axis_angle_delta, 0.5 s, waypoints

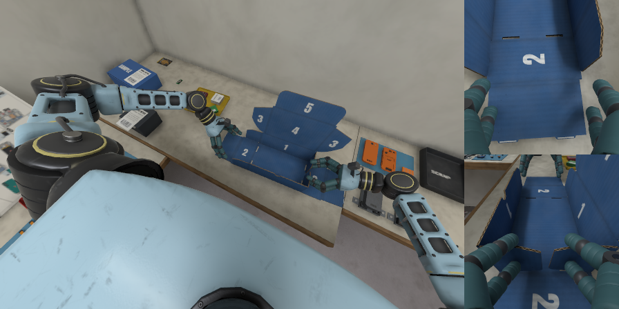R 423 -134 62, -7 88 -46, 100 8 1, 50, tips 19 -33 131, 19 33 131, -19 36 131, -19 -33 131. L 396 203 38, 0 -61 -79, -100 -1 0, 112, tips 19 65 131, 19 -65 131, -19 -63 132, -19 63 132. Base. Head 29 63. Camera 102 31 600, 40 22 -89, 48 -88 0

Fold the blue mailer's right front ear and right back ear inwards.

right position: 0.2 0.0 -1.0; rotation: -0.26 0.93 -0.27 1.6; gripper: 7.6; thumb: -0.1 -0.1 0.0; index: 0.0 2.6 -0.2; middle: 0.0 -0.4 0.0; ring: 0.0 -0.6 0.1
left position: 0.3 -1.2 0.9; rotation: -0.99 -0.02 0.11 9.3; thumb: 0.0 0.8 -0.4; index: 0.0 -0.8 -0.4; middle: 0.0 -1.1 -0.5; ring: 0.0 0.9 -0.5
base: 0.0 0.0 0.0
